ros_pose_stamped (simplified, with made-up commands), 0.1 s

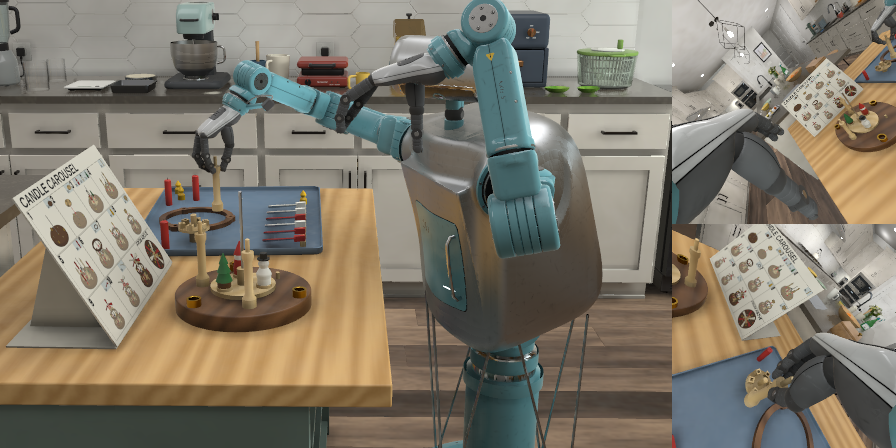R 545 -400 180, -1 0 -100, 98 18 -1, 13, tips 16 31 124, 24 57 125, 7 62 125. L 420 316 381, 23 -11 -97, -87 42 -26, 96, tips 15 12 123, 21 -106 124, 4 -106 125. Base. Camera 875 1480 626, -30 -91 -30, -95 31 0
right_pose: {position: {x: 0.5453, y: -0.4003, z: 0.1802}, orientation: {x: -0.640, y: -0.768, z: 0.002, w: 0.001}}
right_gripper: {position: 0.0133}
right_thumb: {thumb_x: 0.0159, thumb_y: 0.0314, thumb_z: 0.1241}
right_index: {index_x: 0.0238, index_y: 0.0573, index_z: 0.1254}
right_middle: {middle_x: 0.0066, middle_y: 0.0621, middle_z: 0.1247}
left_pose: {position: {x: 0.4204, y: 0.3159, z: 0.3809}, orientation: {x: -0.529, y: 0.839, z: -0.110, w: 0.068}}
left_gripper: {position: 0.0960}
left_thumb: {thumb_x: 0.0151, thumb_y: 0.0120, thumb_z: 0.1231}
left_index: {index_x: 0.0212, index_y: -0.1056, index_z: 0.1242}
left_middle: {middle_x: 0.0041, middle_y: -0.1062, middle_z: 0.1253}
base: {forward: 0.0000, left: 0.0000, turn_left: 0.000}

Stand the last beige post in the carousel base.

right_pose: {position: {x: 0.5555, y: -0.3352, z: 0.1812}, orientation: {x: -0.639, y: -0.769, z: 0.001, w: 0.000}}
right_gripper: {position: 0.0000}
right_thumb: {thumb_x: 0.0178, thumb_y: 0.0436, thumb_z: 0.1208}
right_index: {index_x: 0.0231, index_y: 0.0507, index_z: 0.1233}
right_middle: {middle_x: 0.0063, middle_y: 0.0555, middle_z: 0.1220}
left_pose: {position: {x: 0.4206, y: 0.3162, z: 0.3806}, orientation: {x: -0.529, y: 0.839, z: -0.110, w: 0.068}}
base: {forward: 0.0000, left: -0.0001, turn_left: 0.000}
